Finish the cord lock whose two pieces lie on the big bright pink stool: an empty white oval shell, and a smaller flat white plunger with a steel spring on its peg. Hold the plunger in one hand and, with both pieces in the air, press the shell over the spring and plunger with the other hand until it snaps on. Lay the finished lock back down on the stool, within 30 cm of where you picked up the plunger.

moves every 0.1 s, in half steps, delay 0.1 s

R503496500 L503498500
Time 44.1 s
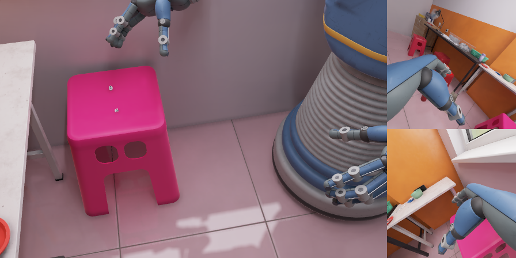C549 R457705512468554422409506541154t526483696i537667699m507668700r478668694e493570566 L589718408415548521528506596154t526517696i537333699m507332700r478331694e666598385

R501500501 L503500500
R501508501e500516497 L501510501e499512501
R501522501e500530497 L501524501e499528501
R503538500e500546497 L501540501e499544501
R503550500e497558497 L503550500e499556501
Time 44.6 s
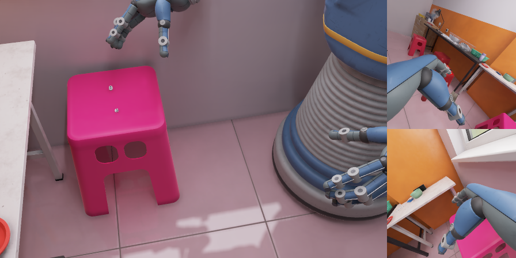C549 R457708512468554422409506541154t526483696i537667699m507668700r478668694e493574566 L590721408415549521528506596154t526517696i537333699m507332700r478331694e666601385

R503558500e496568498 L503560500e499564501
R501558501e496568498 L503560500e499564501
R501554501e497562500 L501556501e497560503
R503548500e499556499 L500548500e497554503
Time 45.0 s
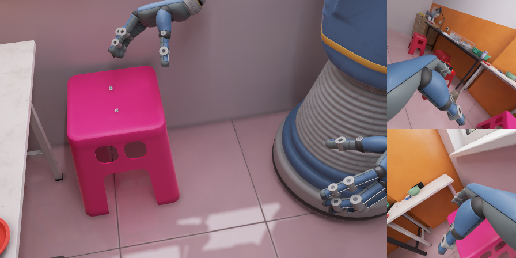C549 R457719512468554422409506541154t526483696i537667699m507668700r478668694e492585566 L590732408415548522528506596154t526517696i537333699m507332700r478331694e666612385

R503544500e500552497 L503546500e499548501
R503544500e500552494 L503546500e499550501
R503546500e500552494 L503548500e499550501
R503548500e499554496 L503548500e499552501
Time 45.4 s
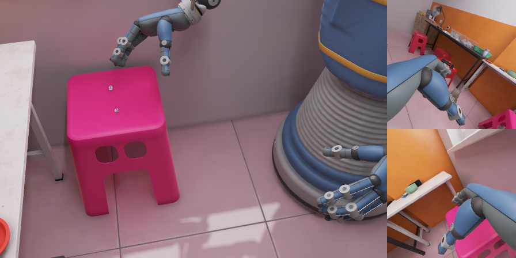C549 R457727512468554422409506541154t526483696i537667699m507668700r478668694e492593566 L590740408415548521528506596154t526517696i537333699m507332700r478331694e666621385

R503548500e499556496 L500548500e499552501
R501544501e500552497 L501546501e499548501
R501546501e500554497 L501548501e497552503
R501548501e500554497 L503550500e497552503
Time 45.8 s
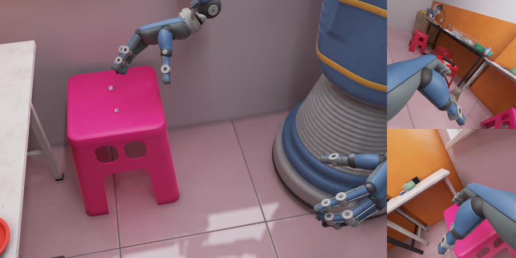C549 R457736512468554422409506541154t526483696i537667699m507668700r478668694e492602566 L589749408415548521528506596154t526517696i537333699m507332700r478331694e666630385

R503548500e500556497 L503550500e499554501
R503544500e502552496 L501544499e499548501
R503532500e502540496 L503534500e500538500
R501518501e502526496 L501518499e499522501
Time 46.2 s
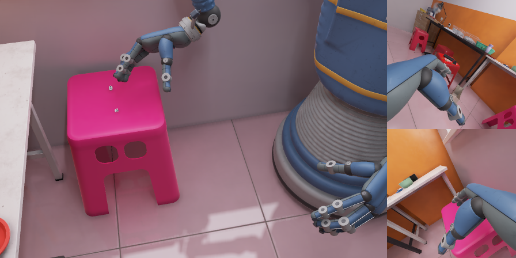C549 R457745512468554422409506541154t526483696i537667699m507668700r478668694e493610566 L590758408415548521528506596154t526517696i537333699m507332700r478331694e666638385

R501504501
L501500501
hold
hold
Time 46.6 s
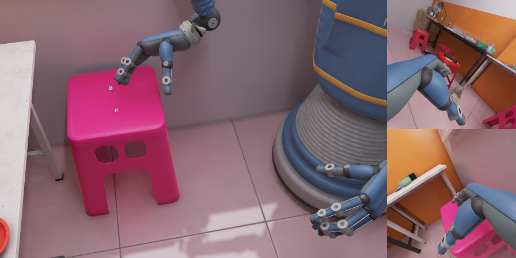C549 R457747512468554422409506541154t526483696i537667699m507668700r478668694e493611566 L590759408415548521528506596154t526517696i537333699m507332700r478331694e666639385

hold
hold
Ri499500500m500497500
Ri496500500m500469498r500484502
Ri493500499m501431477r500434490
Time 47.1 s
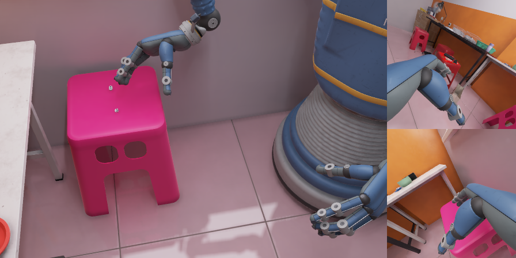C549 R457747512468554422409506541153t526483696i535667698m507657700r478664694e493611566 L590760408415548521528506596154t526517696i537333699m507332700r478331694e666639385

Ri492500499m503416440r502407454
Ri494501499m503442434r504424417
Rm502477455r504467429
Ri499500500m501494483
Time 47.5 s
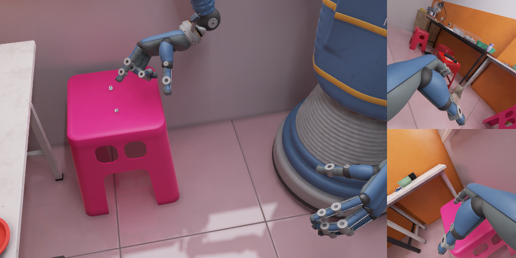C549 R457747512468554422409506541111t527482696i527668697m510571630r481564617e493611566 L590760408415548521528506596154t526517696i537333699m507332700r478331694e666639385

Rm501498490r500501490
hold
Rr500500499 Li499500500m500503500
Li496500500m500531498r500517502
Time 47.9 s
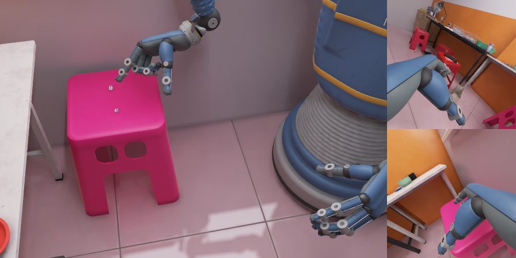C549 R457747512468554422409506541110t527482696i527667697m511570620r482565607e493611566 L590760408415548521528506596154t526517696i537333698m507333700r478331694e666639385

Li493500499m501569477r500566490
Li492500499m503584440r502592454
Li494499499m503558434r504576417
Lm502523455r504533429
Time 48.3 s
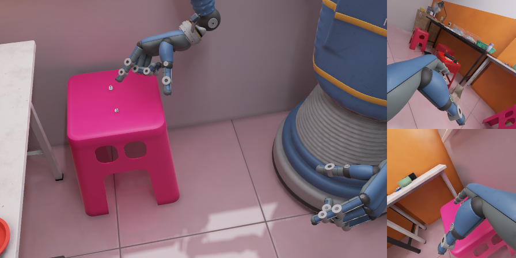C549 R457747512468554422409506541110t527482696i527667697m511569620r482565607e493611566 L590760409415548522528506596113t527517696i528333697m510425643r480430644e666639385

Li499500500
Lm501502490r500499490
Rt500501500i500499500 Lt500499500i500501500m501501493
R499496499503498500500t500509502i500491503 Lt500491502i500509503r500500499
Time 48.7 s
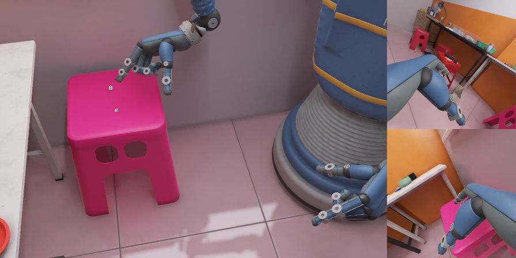C549 R457747512468554422409506541110t527482696i527667698m511569620r482565607e493611566 L590760408415548521528506596110t527518696i527333698m511430621r482435607e666639385

R497498497506498500500t500514502i500487502 Lt500486502i500513502
R491498492513494499500t500513501i500483501 Lt500487501i500517501
R486500491520492498500t500508500 Li500511500
R482500489526490499500i499489500 Li499511500
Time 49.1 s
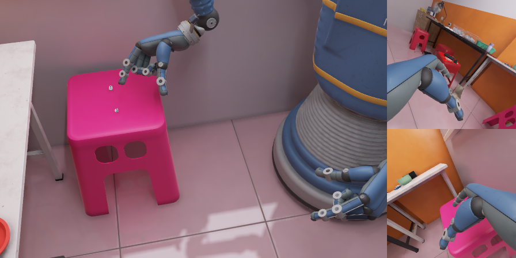C549 R455748511470559424408504539085t526498700i527648700m511569620r482565607e494608562 L590760408415548521528506596086t526502700i527352700m511430620r482435606e666639385

R482502492527490500500i499487500 Lt500500498i499513500
R482502495527492500500t500504498i500487500 Lt500496498i500511500
R480502496526492499500t500510500i500489500 Lt500490500i500511500
R479502497527492497500t500512500i500488499 Lt500488500i500512500
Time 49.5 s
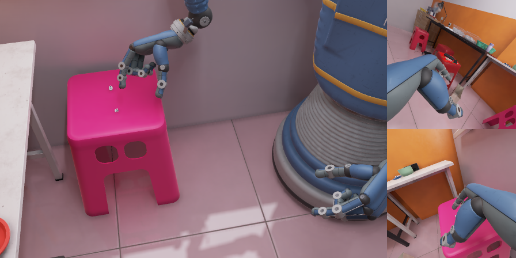C549 R452750511475570433406499534072t527504698i526633700m511569620r482565607e497602553 L590760408415548521528506596072t527496698i526366700m511430620r482435606e666639385

R479504500528490499500t500512500i501488494 Lt500488500i500511498
R480504505528490499500t500511500i502488487 Lt500489500i502512488
R480504505527490500500t500511500i504488481 Lt500489500i504512480
R480506507526492499500t500511500i503490486 Lt500489500i504510483
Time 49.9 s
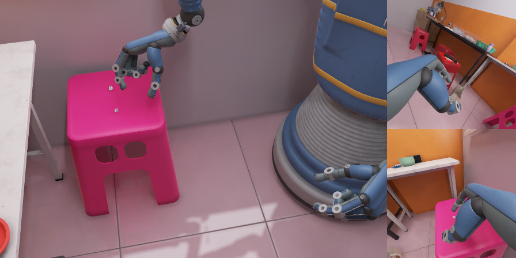C549 R449752511481580443404496527048t527518698i529614685m511569620r482565607e500597544 L590760408415548521528506596048t527482698i529385687m511430620r482435606e666639385

R478506511527492500500t500510495i502490493 Lt500490495i502509491
R478508514528492499500t501510489i501491499 Lt501490490i500503498
R478508517528490499500t502511483i501495500 Lt502489484i500503500
R476508518527490500500t502512483i501495500 Lt502488483
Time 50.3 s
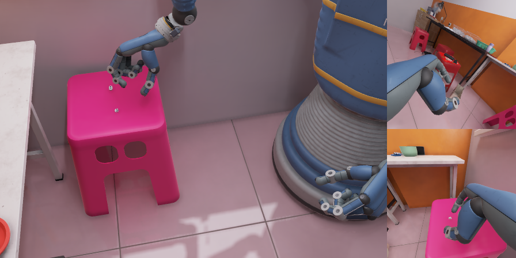C549 R445755514485588456402493521027t528534687i531603679m511569620r482565607e504595535 L590760408415548521528506596030t528467688i531392679m511430620r482435606e666639385

R475510523527490500500t501510489i500495500 Lt501490488
R476512524527490500500t500508495i500496500 Lt500499501i501503499m500500499r500500499
R474512525527492500500t500506499 Lt500497504i501509497m500500496r500500496
R473514530527492500500t500505500 Lt500500498i499500500m500499500r500500501
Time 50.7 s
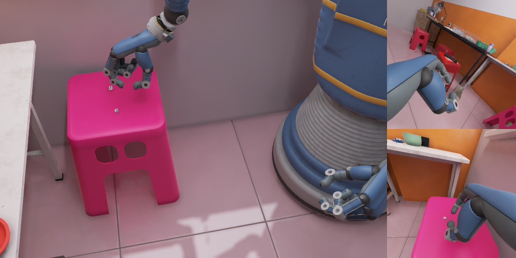C549 R440758519488594469401492513013t529545676i532599679m511569620r482565607e506596528 L590760408415548521528506596020t529460681i532397677m511430618r482435605e666639385

R473514530527492500500t500502500 Lt500498495i499497501r500500502
R471516534527490500500t501505499i501495498m500501497r500500498
R471514534527490500500t500503500i500500499m500501500r499500500 Lt500498499
R469516538527490500500t500503499i500497499m500500499r500500499
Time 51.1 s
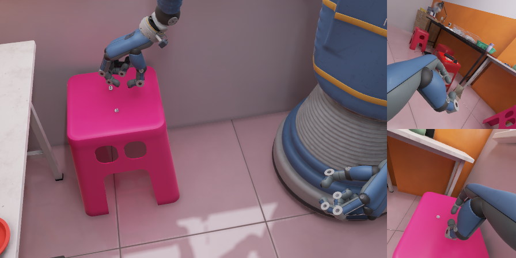C549 R435761525491598483401492506007t530550676i532596677m511570618r482565606e507599521 L590760408415548521528506596020t529458676i531394678m511429619r482435607e666639385

R471516539527490500500t501507498i501494498m500500495r500501496e509544450
R469516541527490500500t500501500i500500501m499500500r500500501
R468516542527492500500i499504501m499500503
R469514541526492499500i499505502m500500504
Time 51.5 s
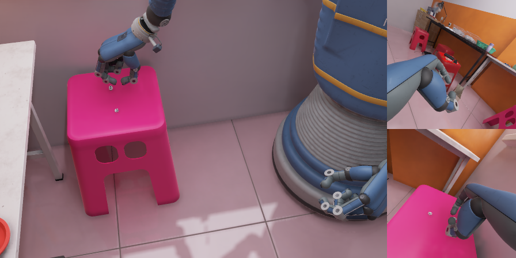C549 R430765533493600498400493498004t530553675i532596678m510570618r481565606e508605515 L590760408415548521528506596019t529456676i531394678m511429619r482435607e666639385

R469512541524492500500
R474510537521492500500
R478508533518494502500
R480506529515494502500
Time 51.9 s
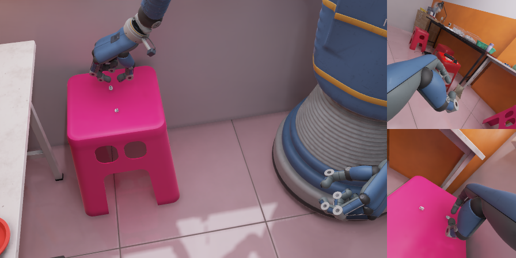C549 R425768540494599511400495493006t530552676i532598679m511570620r481565607e508610512 L590760408415548521528506596019t529456676i531394678m511429619r482435607e666639385

R483504523515494502500
R485504519513496502500
R488502516510496502500
R491500514507498502500
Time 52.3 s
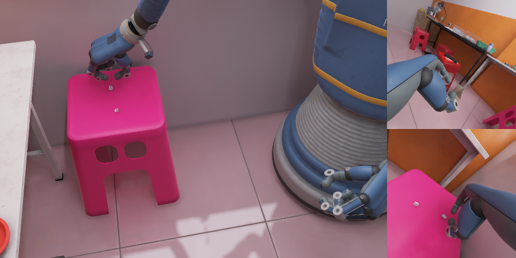C549 R422770544493598518401495489007t530552676i532598679m511570620r481565607e508614509 L590760408415548521528506596019t529456676i531394678m511429619r482435607e666639385

hold
R501496504
hold
hold
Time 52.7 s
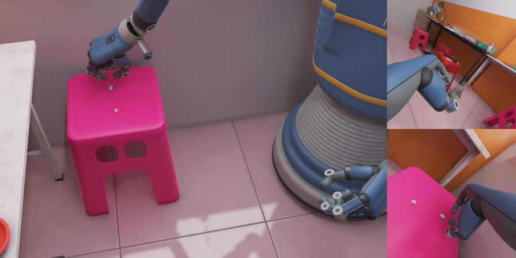C549 R421770546493598520401495489007t530552676i532598679m511570620r481565607e508615508 L590760408415548521528506596019t529456676i531394678m511429619r482435607e666639385

hold
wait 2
R503492500 L503494500
hold
hold
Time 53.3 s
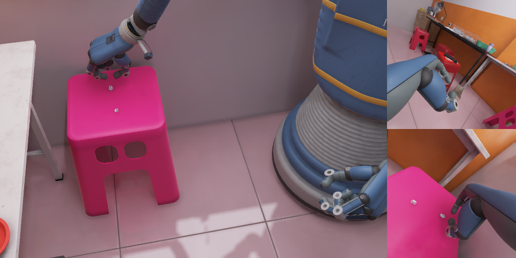C549 R421770546493598520401495489007t530552676i532598679m511570620r481565607e508615508 L590759408415548521528506596019t529456676i531394678m511429619r482435607e666639385

hold
hold
R501496499497500500500
R500500497494500500500
R499502496492500500500
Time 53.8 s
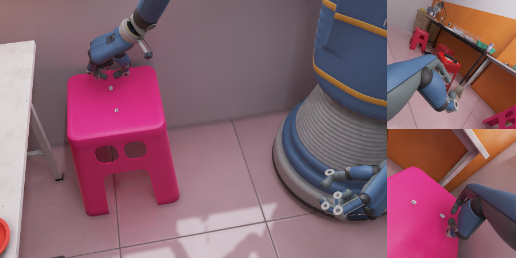C549 R421770545493598519401495489007t530552676i532598679m511570620r481565607e508614509 L590759408415548521528506596019t529456676i531394678m511429619r482435607e666639385

R499506496490500498500
R500506494490498498500
R500506494490498498500
R499506493489498499500
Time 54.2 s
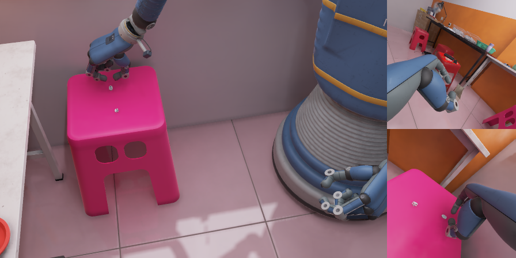C549 R421772544494599514401496488007t530552676i532598679m511570620r481565607e505613515 L590759408415548521528506596019t529456676i531394678m511429619r482435607e666639385

R499504493489500499500
R499506493489500499500
R499506493489500499500
R499506493489500499500
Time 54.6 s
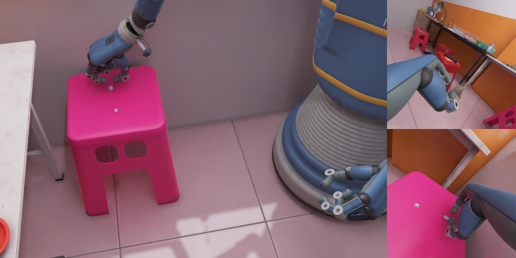C549 R421773542495600507401495488007t530552676i532598679m511570620r481565607e502613522 L590759408415548521528506596019t529456676i531394678m511429619r482435607e666639385

R499506496487500498500
R500506494489498497500
R500506494490498498500
R500504494
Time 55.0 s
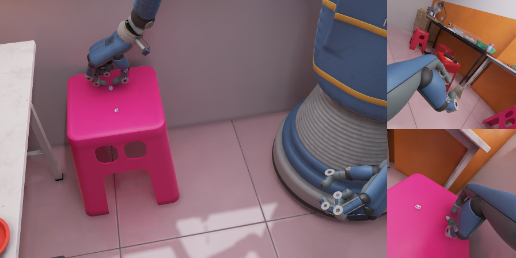C549 R420775541496600501401496488007t530552676i532598679m511570620r481565607e499613529 L590759408415548521528506596019t529456676i531394678m511429619r482435607e666639385

R501502499496500501500
R501502499
R501504501
R501504501
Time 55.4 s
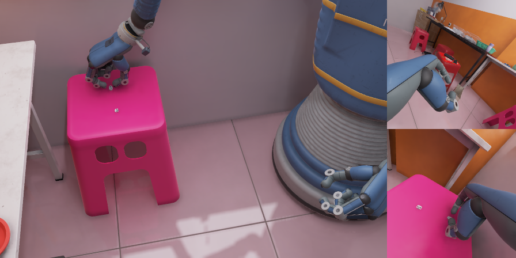C549 R420777540496600499401496488007t530552676i532598679m511570620r481565607e498614531 L590759408415548521528506596019t529456676i531394678m511429619r482435607e666639385

R501504501
R503504500
R503504500
R503504500
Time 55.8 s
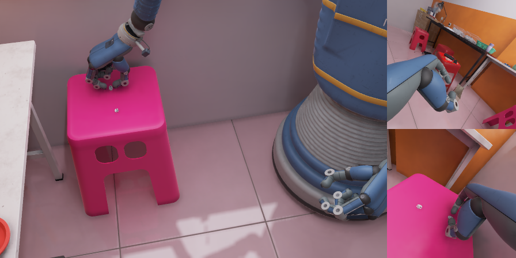C549 R420778540496600499401496488007t530552676i532598679m511570620r481565607e497616531 L590759408415548521528506596019t529456676i531394678m511429619r482435607e666639385

R501504501
R500502500
R501502501
R503504500i500501500
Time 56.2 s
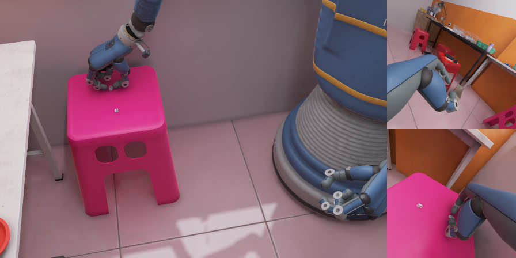C549 R420779540496600499401496488006t529552676i532597678m511570620r481565607e497617531 L590759408415548521528506596019t529456676i531394678m511429619r482435607e666639385

R501496501
hold
Rt500500501i500502501
Ri499502501
hold
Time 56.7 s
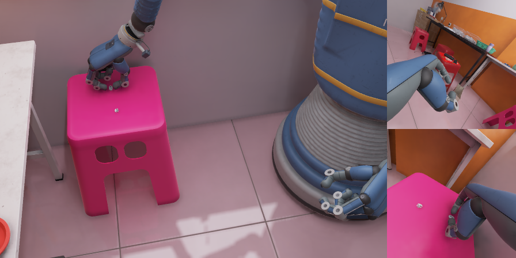C549 R420779541496600499401496488007t530552676i532599678m511570620r481565607e497617531 L590759408415548521528506596019t529456676i531394678m511429619r482435607e666639385

R501496499
hold
R503496500500502500500
R503498500500504500500
hold
R503498500i500500501
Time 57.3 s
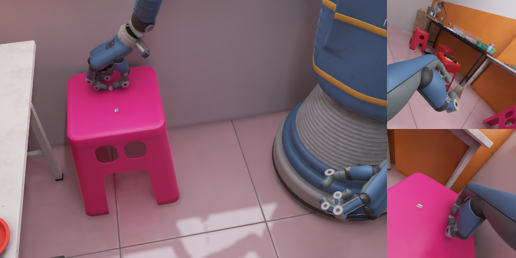C549 R420779540496600499401496489007t529552676i532599678m511570620r481565607e497617530 L590759408415548521528506596019t529456676i531394678m511429619r482435607e666639385

hold
Rt500503500i500498501
Rt500505500i500495500
Ri501495500
Rt500503500i501495500
